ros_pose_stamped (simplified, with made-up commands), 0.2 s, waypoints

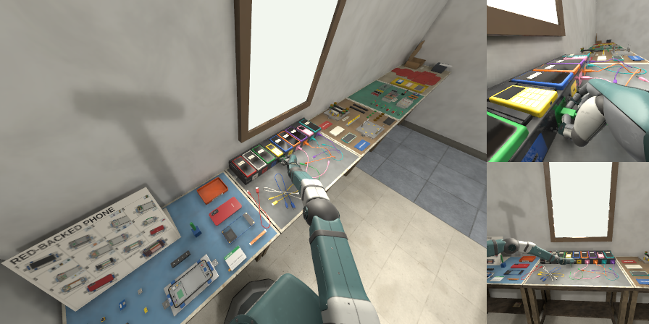R 622 623 20, 1 74 -67, 100 4 6, 3, tips 16 34 107, 18 60 109, 6 45 63. Base. Head 52 50. Camera -13 231 826, 40 51 -76, 79 -62 0
pose: {position: {x: 0.6218, y: 0.6229, z: 0.0205}, orientation: {x: -0.622, y: -0.668, z: -0.303, w: 0.273}}
gripper: {position: 0.0032}
thumb: {thumb_x: 0.0157, thumb_y: 0.0341, thumb_z: 0.1066}
index: {index_x: 0.0181, index_y: 0.0598, index_z: 0.1089}
middle: {middle_x: 0.0062, middle_y: 0.0448, middle_z: 0.0629}
base: {forward: 0.0000, left: 0.0000, turn_left: 0.000}
head: {pan: 0.908, tilt: 0.873}

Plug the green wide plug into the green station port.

pose: {position: {x: 0.6210, y: 0.6306, z: 0.0214}, orientation: {x: -0.620, y: -0.670, z: -0.303, w: 0.274}}
gripper: {position: 0.0000}
thumb: {thumb_x: 0.0213, thumb_y: 0.0611, thumb_z: 0.0874}
index: {index_x: 0.0242, index_y: 0.0326, index_z: 0.0879}
middle: {middle_x: 0.0062, middle_y: 0.0448, middle_z: 0.0635}
